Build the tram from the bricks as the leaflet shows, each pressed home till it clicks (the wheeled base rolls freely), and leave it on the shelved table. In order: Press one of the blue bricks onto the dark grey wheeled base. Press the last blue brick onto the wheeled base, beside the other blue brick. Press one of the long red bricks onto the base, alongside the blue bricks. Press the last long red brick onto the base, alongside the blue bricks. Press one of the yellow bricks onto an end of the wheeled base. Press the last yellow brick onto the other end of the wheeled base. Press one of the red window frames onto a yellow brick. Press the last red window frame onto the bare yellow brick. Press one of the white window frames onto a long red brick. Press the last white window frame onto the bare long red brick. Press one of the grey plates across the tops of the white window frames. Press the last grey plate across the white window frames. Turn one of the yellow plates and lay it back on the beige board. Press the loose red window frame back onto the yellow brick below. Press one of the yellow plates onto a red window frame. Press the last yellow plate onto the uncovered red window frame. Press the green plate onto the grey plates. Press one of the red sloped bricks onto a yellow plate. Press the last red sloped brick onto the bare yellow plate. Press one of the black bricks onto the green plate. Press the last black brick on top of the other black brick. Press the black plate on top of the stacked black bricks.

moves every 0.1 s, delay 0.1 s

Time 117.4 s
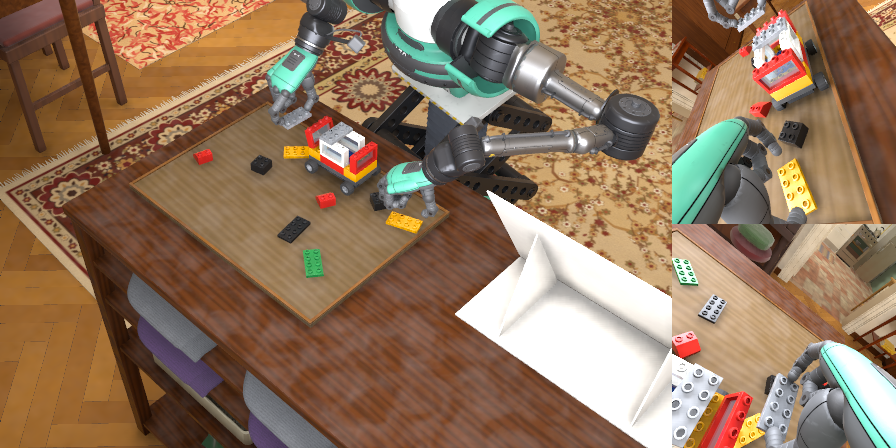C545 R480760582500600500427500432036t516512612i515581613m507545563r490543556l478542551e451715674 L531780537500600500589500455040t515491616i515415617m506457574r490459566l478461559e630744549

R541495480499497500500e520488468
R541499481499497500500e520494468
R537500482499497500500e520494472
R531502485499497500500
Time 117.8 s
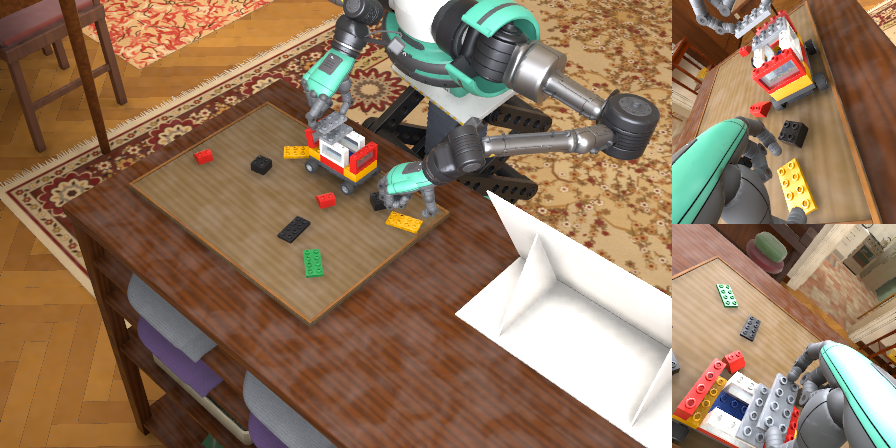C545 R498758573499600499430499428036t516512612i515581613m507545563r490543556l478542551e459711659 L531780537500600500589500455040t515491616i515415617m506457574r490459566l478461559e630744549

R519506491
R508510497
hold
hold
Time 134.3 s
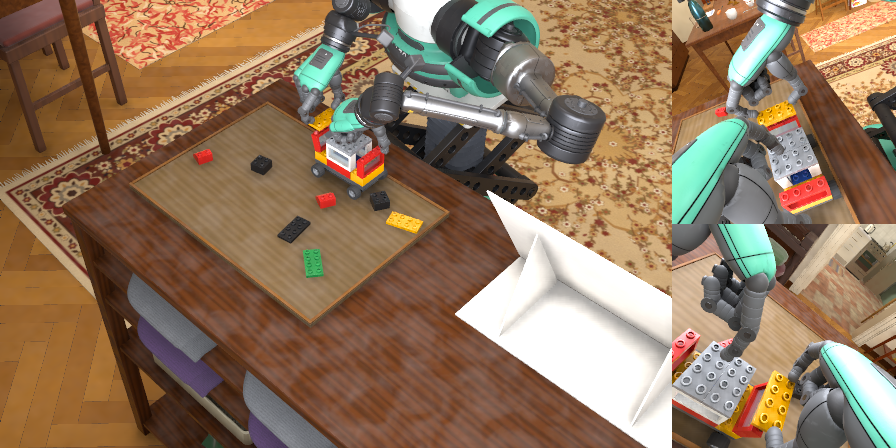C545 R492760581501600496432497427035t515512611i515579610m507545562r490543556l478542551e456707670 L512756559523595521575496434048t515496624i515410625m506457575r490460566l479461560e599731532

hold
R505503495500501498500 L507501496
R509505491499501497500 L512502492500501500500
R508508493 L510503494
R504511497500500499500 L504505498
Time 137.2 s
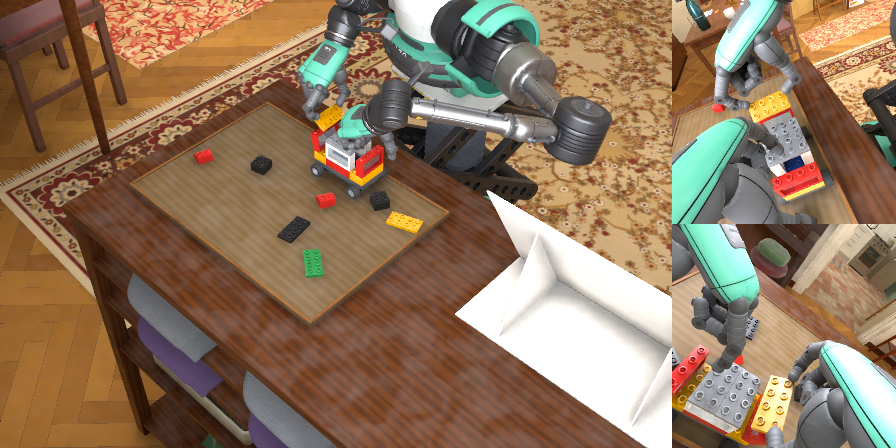C545 R495756579504600495431499427035t515513611i515579610m507545562r490543556l478542551e458706668 L516758557523595521575496434048t515496624i515410625m506457575r490460566l479461560e602733532

R485502509500500501500
R476505515501500501500
R469510520502500501500e489504528
R466518521502500501500e487509531
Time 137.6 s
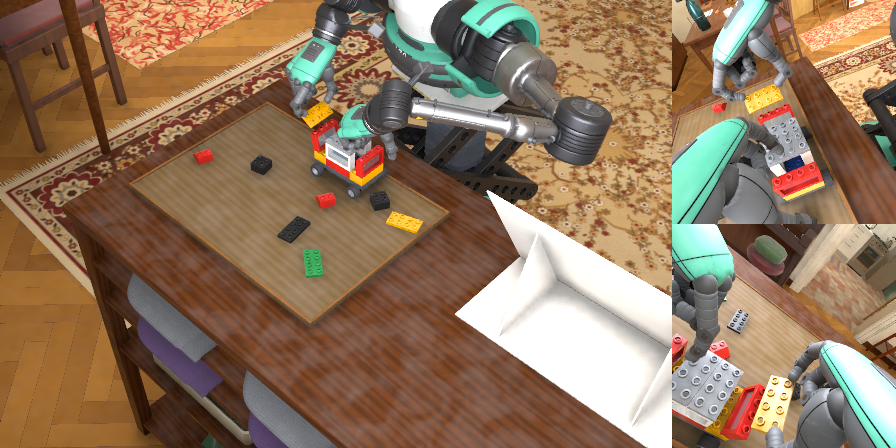C545 R485758585503600497431500427035t515513611i515579610m507545562r490543556l478542551e454708677 L516758557523595521575496434048t515496624i515410625m506457575r490460566l479461560e602733532

R467526520501500502500e487515529
R467532520e489518527
R468533519502500501500e491516526
R470531518502500501500
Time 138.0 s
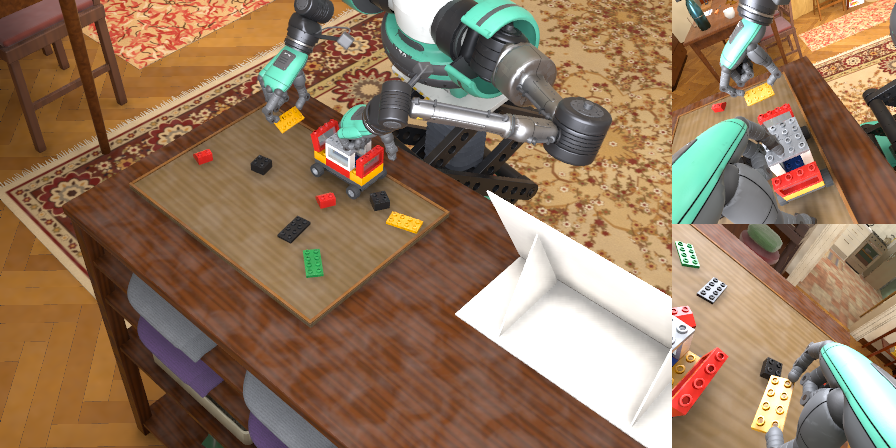C545 R472769593502600498431500427035t515513611i515579610m507545562r490543556l478542551e449714686 L516758557523595521575496434048t515496624i515410625m506457575r490460566l479461560e602733532

R475532516
R484527510501500501500
R493521504
R499515501
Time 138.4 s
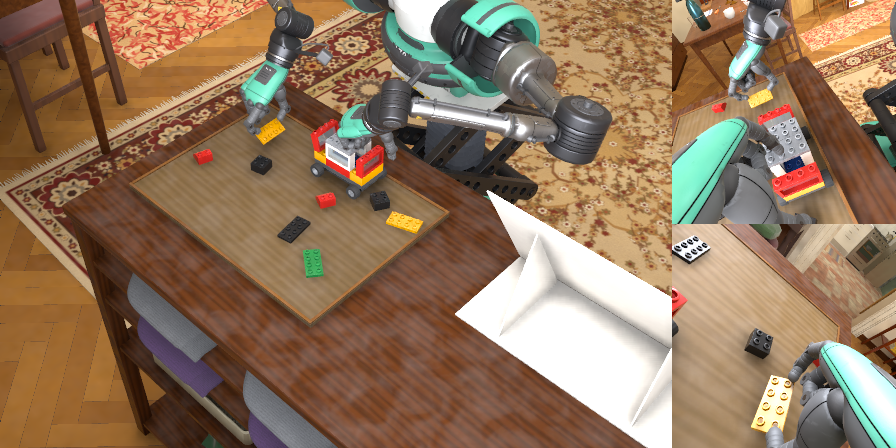C545 R463782599501600500431500427035t515513611i515579610m507545562r490543556l478542551e447722695 L516758557523595521575496434048t515496624i515410625m506457575r490460566l479461560e602733532

R500511500
R500509500
R500509500
R501508500t501509497i501494499
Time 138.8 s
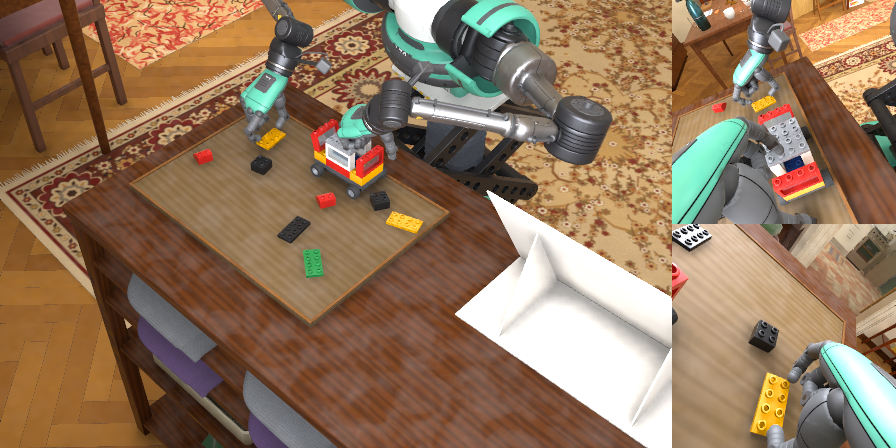C545 R463785599500600500431500427026t515518610i516573608m507545562r490543556l478542551e446723695 L516758557523595521575496434048t515496624i515410625m506457575r490460566l479461560e602733532

R501506500t501506495i501496498e501497498
R500504500t500493498i500498500m500498512r500497510l501497509
R500502500t501497499i501496501
Rt501500500i500496501
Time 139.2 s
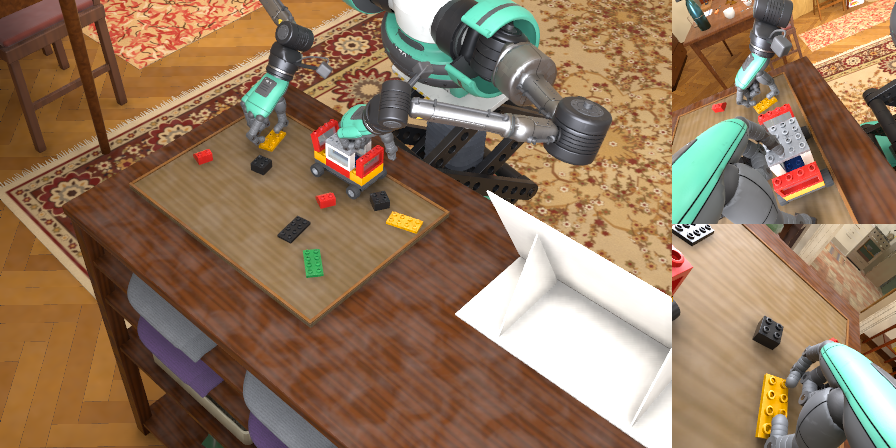C545 R463787598500600500431500427022t516519607i517568608m507543572r490540564l479539558e446723694 L516758557523595521575496434048t515496624i515410625m506457575r490460566l479461560e602733532

Ri501495500
Rt500505500i500495500
Rt500505500i500495500
Ri500495500
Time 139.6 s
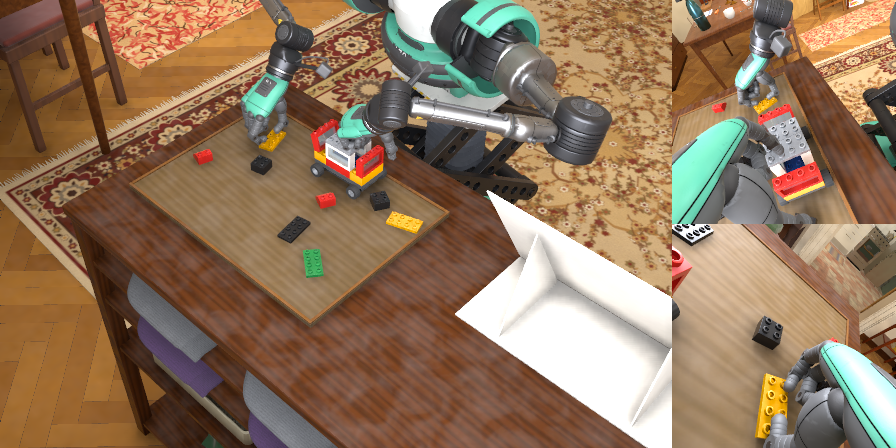C545 R463787598500600500431500427014t517524607i518563608m507543574r490540566l479539560e446723694 L516758557523595521575496434048t515496624i515410625m506457575r490460566l479461560e602733532

Rt501504499i501495500
Rt501504500i501495500
Rt500504500i500495500
Rt500504500i500495500
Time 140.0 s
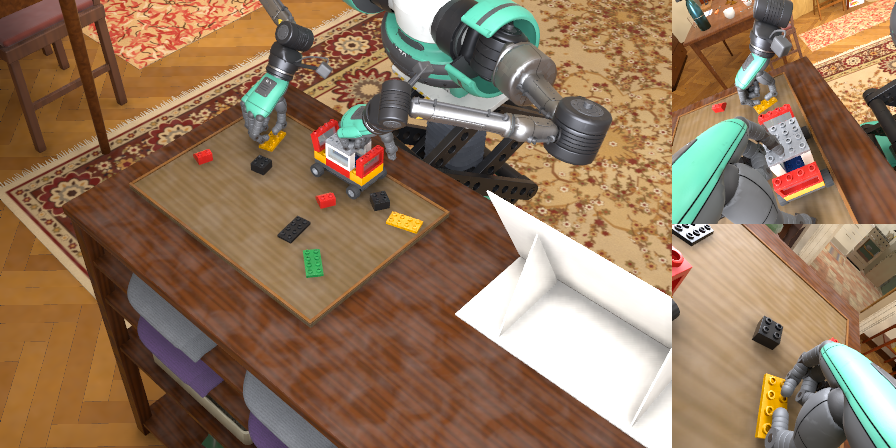C545 R463787598500600500431500427005t518530607i519556608m507543574r490540566l479539560e446723694 L516758557523595521575496434048t515496624i515410625m506457575r490460566l479461560e602733532

Rt500505500i501495500
Rt500505500
R500500500t500500499i499508500
R500496500t500493500i498515499
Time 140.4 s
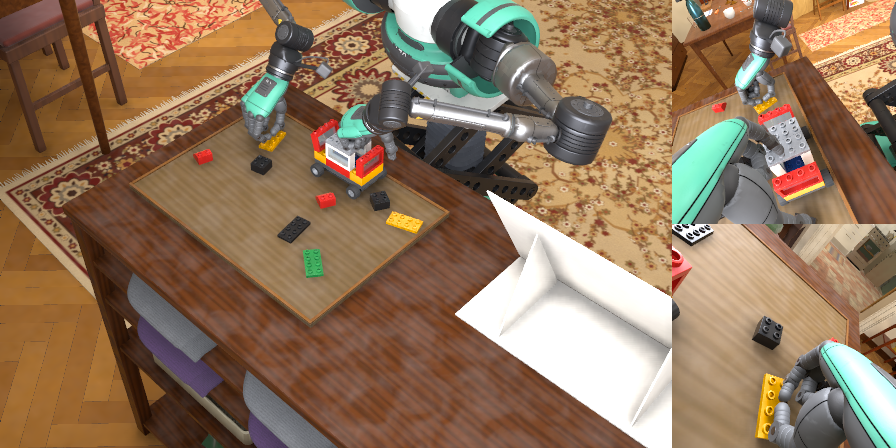C545 R463787598500600500431500427000t518535607i519553608m507543574r490540566l479539560e446723694 L516758557523595521575496434048t515496624i515410625m506457575r490460566l479461560e602733532

R500491500t500499500i499506500
R501486500t500497500i499505500
R502482500t500497500i499504500
R505477498t499490500i498510500
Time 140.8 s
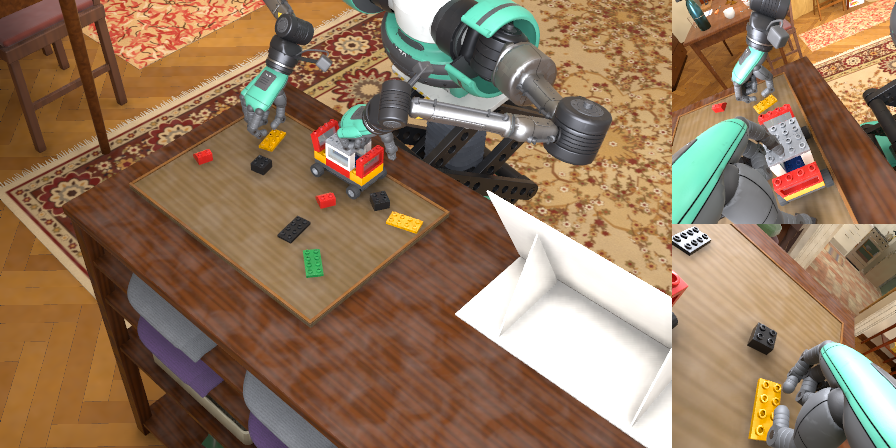C545 R463782598500600500431500427007t517531606i518563608m507543574r490540566l479539560e446722695 L516758557523595521575496434048t515496624i515410625m506457575r490460566l479461560e602733532

R511473494t499486501i499513500e504484493
R521473488t497485506i498516506e507481482
R528475483t497485512i498517514e508480475
R532477481t498488513e510481471
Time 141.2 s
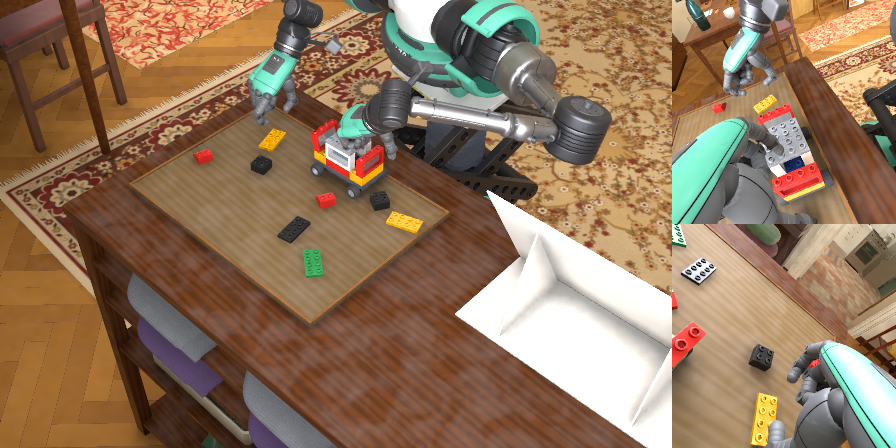C545 R470771595500600500431500427032t516515611i516580612m507543574r490540566l479539560e448716691 L516758557523595521575496434048t515496624i515410625m506457575r490460566l479461560e602733532

R533477481t500493508e512482470
R533479482t499498503e514483470
R532480481
R530487482t501500500
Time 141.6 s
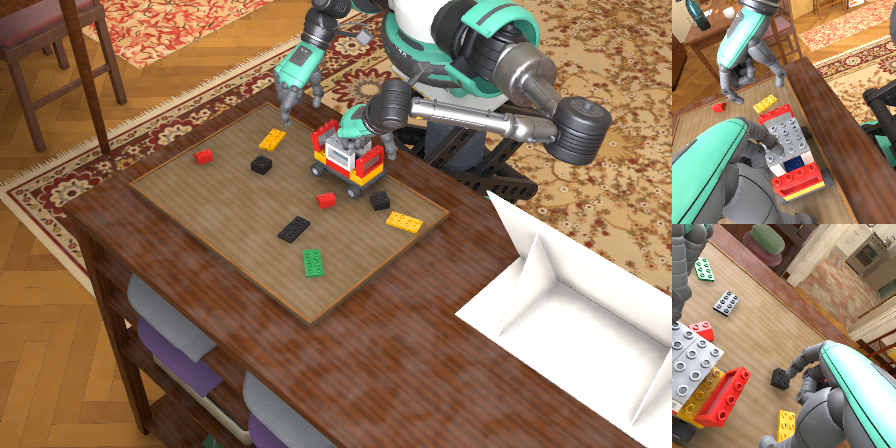C545 R484760586500600500431500427045t514506621i515589622m507543574r490540566l479539560e453709678 L516758557523595521575496434048t515496624i515410625m506457575r490460566l479461560e602733532

R525495485t501499500
R515503491t501499500
R506507497
R501506500t499500500
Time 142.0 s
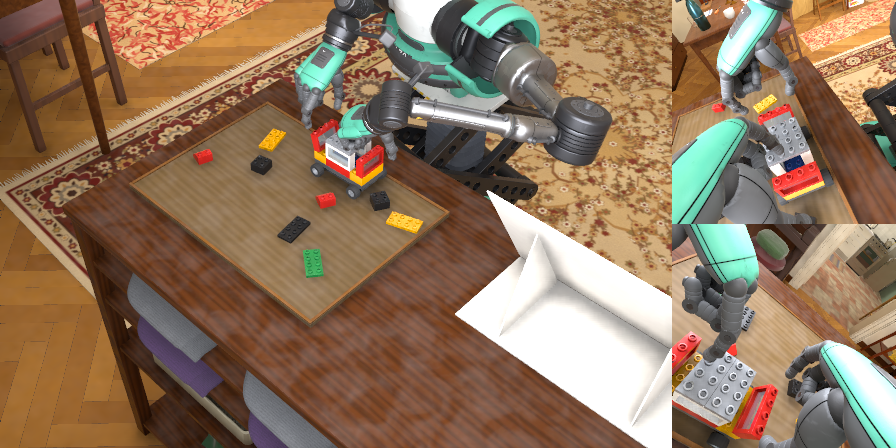C545 R492759580500600500431500427046t515506621i515589622m507543574r490540566l479539560e458706667 L516758557523595521575496434048t515496624i515410625m506457575r490460566l479461560e602733532

hold
hold
R500503500t501499500
R501510501500501500500 L499504501
R501517501 L499508502
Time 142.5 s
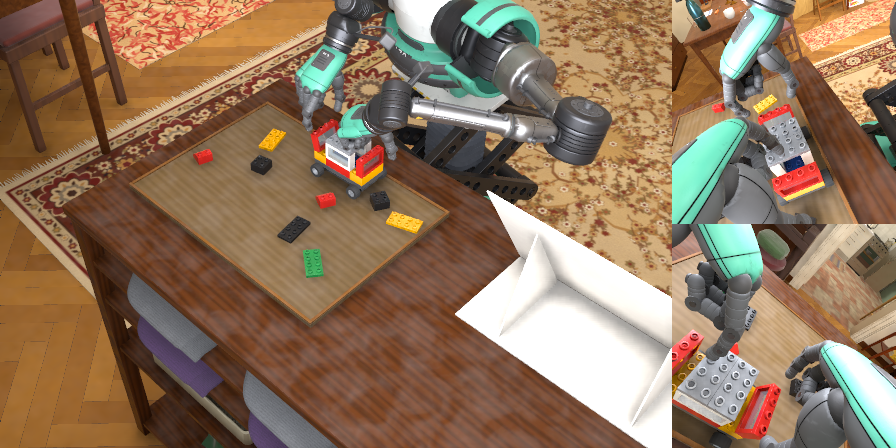C545 R493760580500600500431500427046t514506621i515589622m507543574r490540566l479539560e458706667 L516758557523595521575496434048t515496624i515410625m506457575r490460566l479461560e602733532

R500519501t499500500e500502498 L499509501
R500516501t500502498i501497496 L500508500
R500510500t500506492i500494493 L500507500
R500506499t500506491i500495492
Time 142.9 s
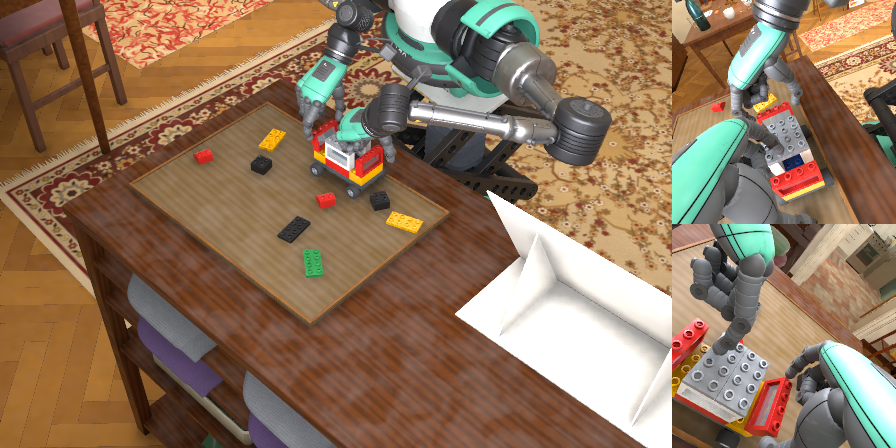C545 R493766581500600500431500428045t514506621i515587621m507543574r490540566l479539560e457708666 L515760558522595521575497433048t515496624i516409625m506457575r490460566l479461560e602733532

R500503499t500505492i500501501
Rt501502501i501497501 Li499502500
Rt500505504i501491501m500500498r500500498l500500498
Rt500509503i501486498m500500497r500500497l501500497 Li498503500
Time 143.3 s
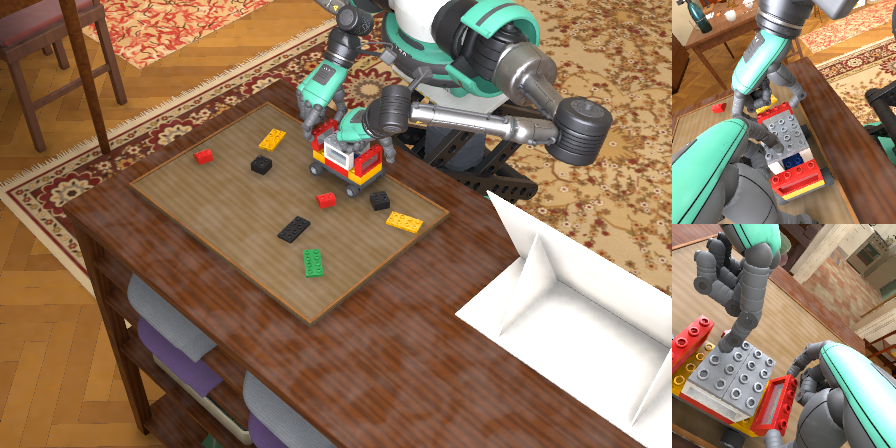C545 R493768581500600500431500428040t515510613i515586618m507543574r490540566l479539560e457709666 L515760558521595522575498434049t515496624i516408625m506457575r490460566l479461560e602734532

Rt500510501m500500497
R500502500t501511499i501488498m500500497r500500497l501501497 Li498503500
Rm500500497r500500497 Li498504500
Rm500500497r500500497l500500498
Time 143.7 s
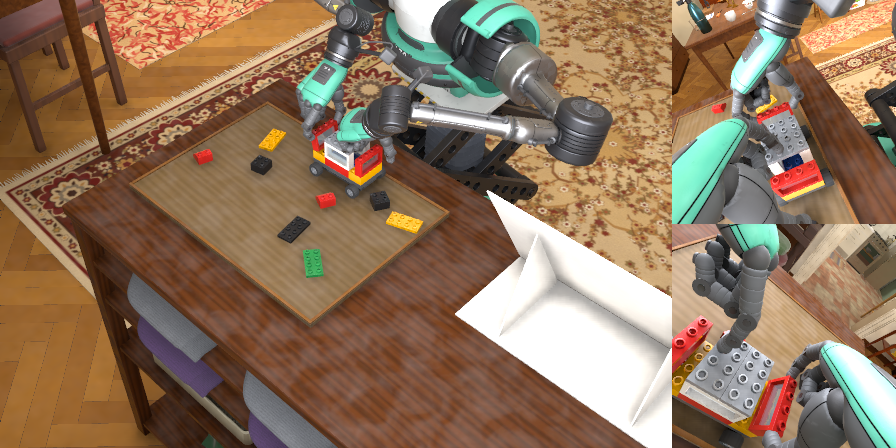C545 R493768581500600500431500428038t515511617i515584617m507544571r490540563l479539556e457709666 L515760558521595522575498433048t515496624i515409624m506457575r490460566l479461560e602734532

Rm500500497r500500497l500500498
hold
Rm500500497r500501497l500501498
R501502499
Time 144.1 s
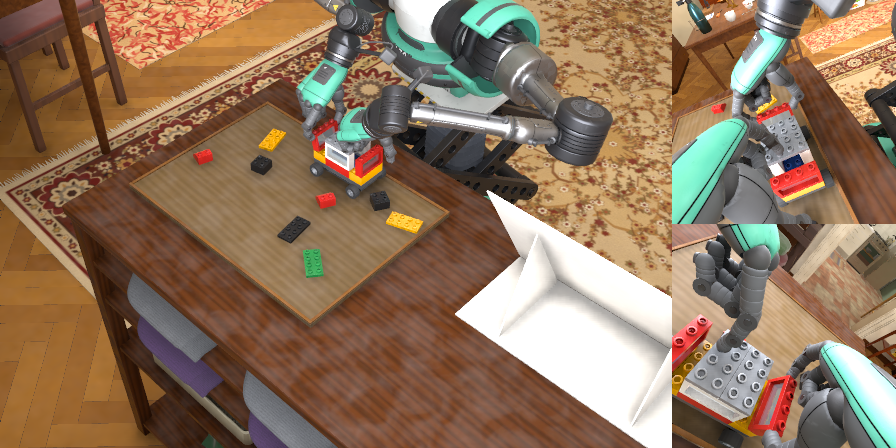C545 R493768581500600500431500428038t515511616i515584617m507544567r490540559l479540553e457709666 L515760558521595522575498433048t515496624i515410624m506457575r490460566l479461560e602734532

R502502498m500500497l500501498 Li499503501
R502503497m500501498r499501499
R503504497
R503504497
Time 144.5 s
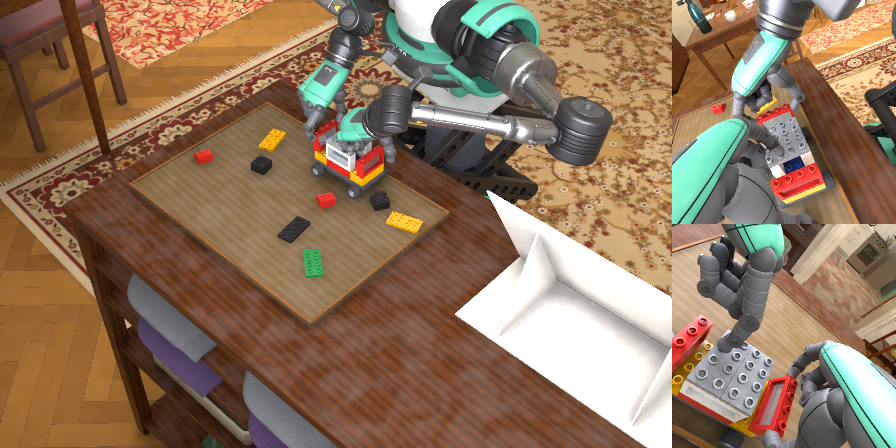C545 R494768580500600500431500428039t515511616i515584617m507544564r490541557l478541551e458709665 L515760558521595522575498433046t515496624i515413625m506457575r490460566l479461560e602734532

R502504497i502488498m500501499r500501499 Li499499500
R501505498 Li498498500
Li498497500
hold
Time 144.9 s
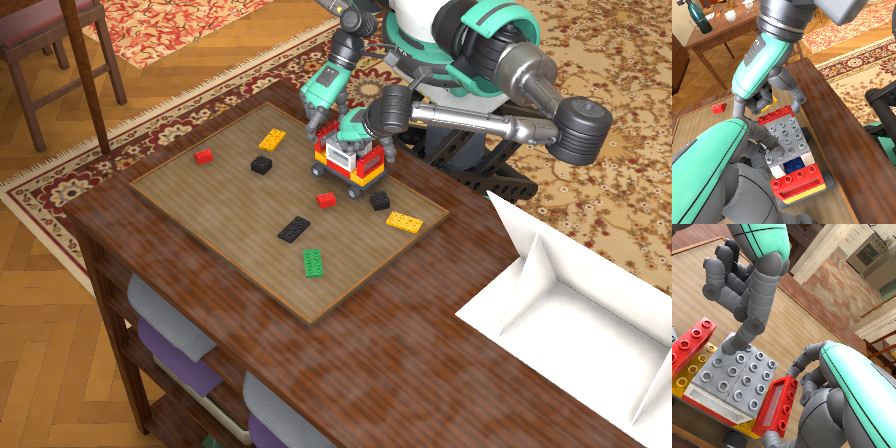C545 R495768579500600500431500428039t515510616i515584617m507545563r490542556l478541551e458709663 L515760558521595522575498433047t515496624i515412625m506457575r490460566l479461560e602734532

Li499498500
hold
Li499499500
hold
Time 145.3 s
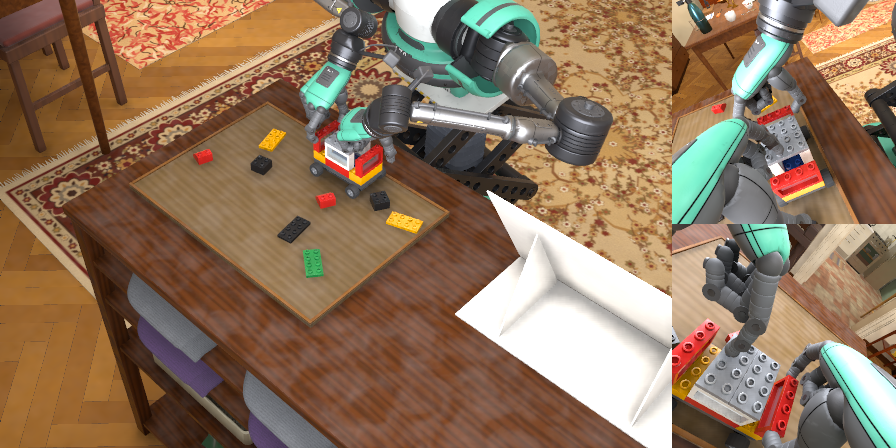C545 R495768579500600500431500428039t515510616i515584617m507545562r490542556l478541551e458709663 L515760558521595522575498433048t515496624i515410625m506457575r490460566l479461560e602734532

hold
hold
Li499501500
Rt500513499i501487498r500501500
R500505499t501521497i502479495m500499501 Li499502500
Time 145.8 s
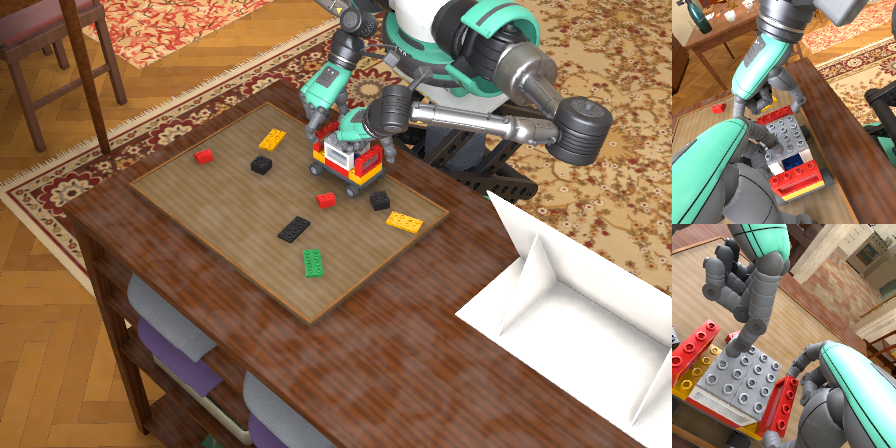C545 R495768579500600500431500428039t515510616i515584617m507545562r490542556l478541551e458709663 L515760558521595522575498433049t515496624i515409625m506457575r490460566l479461560e602734532

R500507499t503529494i504472492
R500509500i504472492
R500511500500500500500 Li499502500
R500512500t503529494m500501499
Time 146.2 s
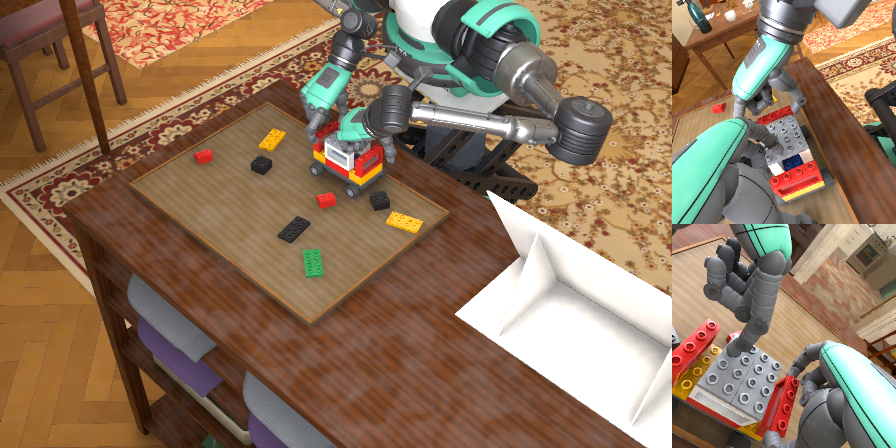C545 R495769579500600499431500428038t515511615i515583616m507544563r490543556l478541551e458709663 L515760558521595522575498433048t515496624i515409625m506457575r490460566l479461560e602734532

R500512500t503528494i504472492l500501500 L500506499i499502500
Li499502500
hold
hold
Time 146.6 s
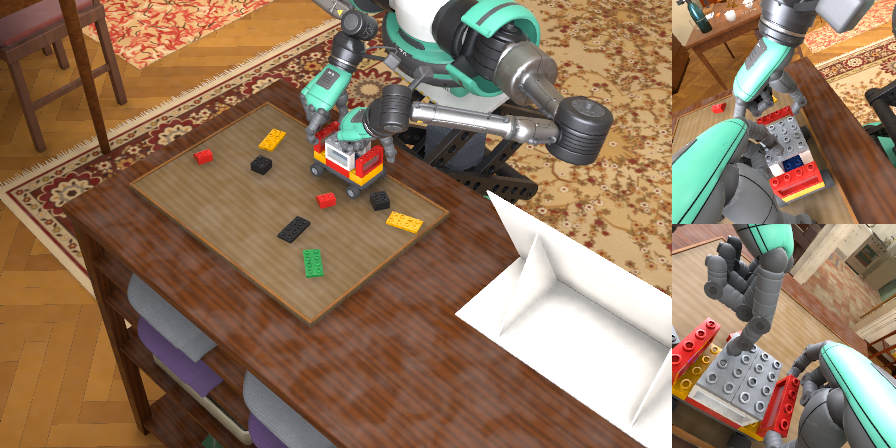C545 R495769579500600499430499428038t514511614i515583616m507545562r490543556l478542551e458709663 L515760558521595521575498434048t515496624i515410624m506457575r490460566l479461560e602734532

R499506501
R500502501t502521497i503479495
R500502500t501507500i501492500
R500501500t500499501i500500501
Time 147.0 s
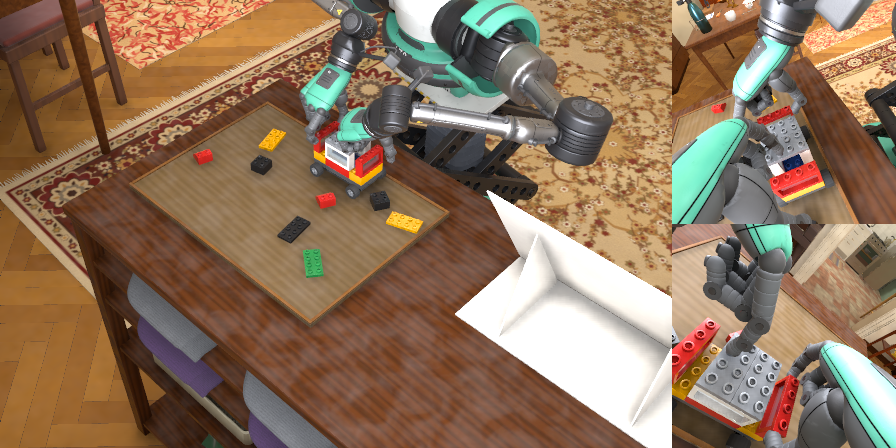C545 R495769579500600500430500428038t515511614i515583616m507545562r490543556l478542551e458709663 L515760558521595522575498433048t515496624i515410624m506457575r490460566l479461560e602734532

Rt500499502i500501503
R500499500t500498504i500501504
R500492500t500498505i500501505
R500484500i500501505e502491505
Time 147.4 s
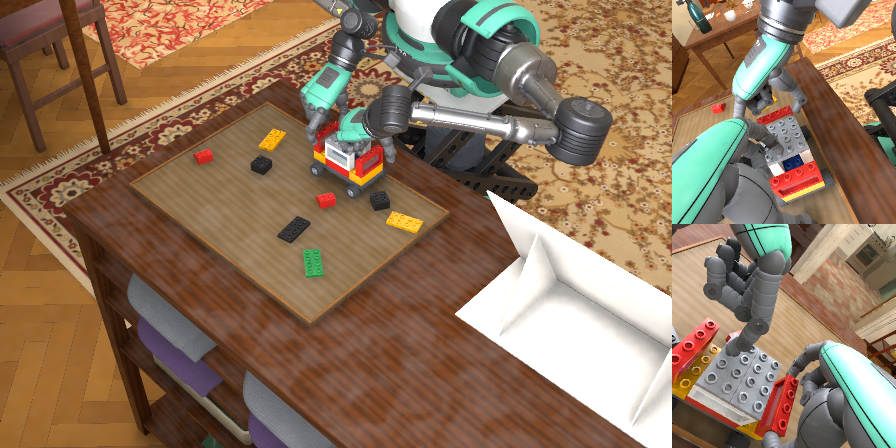C545 R495768579500600500431500428042t515508617i515586619m507545562r490543556l478542551e458709663 L515760558522595522575498433048t515496624i515410624m506457575r490460566l479461560e602734532

R500478500e504487506 Li499502501
R497476501500499500500t500501499i500498496m500498512r500497510l501497509
R487488507500496500500t500502498i500498499
R475503515500494500500t501509498i501493501m500499508r500498506l501498505
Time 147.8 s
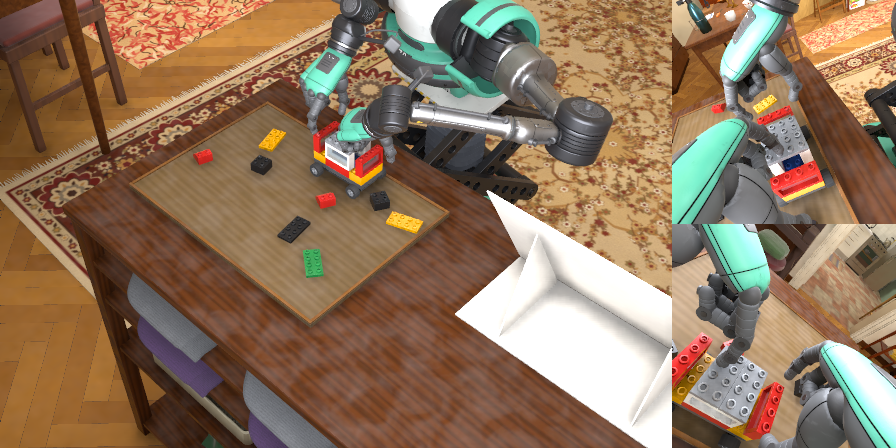C545 R494759579500600500431500428043t515507620i515586622m507544565r490542558l478541553e459705666 L515760558521595522575498433048t515496624i515410625m506457575r490460566l479461560e602734532

R466516521500492500500t500502499i500499500m499500502r500500502l500500502
R462524523500490500500t501506500i501493498m500500499r500500499l500500499e480519543 Li498503500
R462527523500489500500t501510499i501488496m500500497r500500497l500500497e483520546
R462528523501490500500t501513499i501486497l501500497e486522545
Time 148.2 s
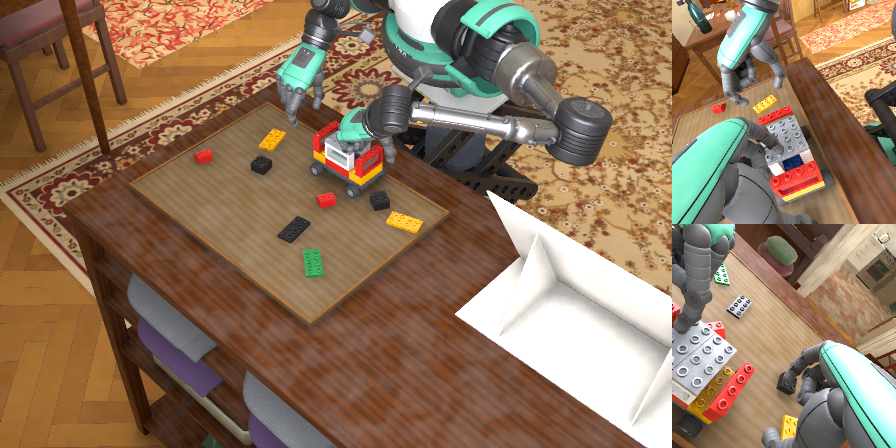C545 R481764588500600499440499420035t515513619i515581621m506543573r490540565l479539559e451712681 L515760558521595522575498433048t515496624i515410625m506457575r490460566l479461560e602734532

R464529522501490500500t499492498i499508497m500500502r500500502l500500502e491522543
R468530520500491500500t499491501i499510501m500500503r500500503l500500502e495520538
R478526513500495500500t500499498i500502498m500500499r500501500l500501500
R490522506500498500500t498495499i500505499m500500501r500500501l500500501
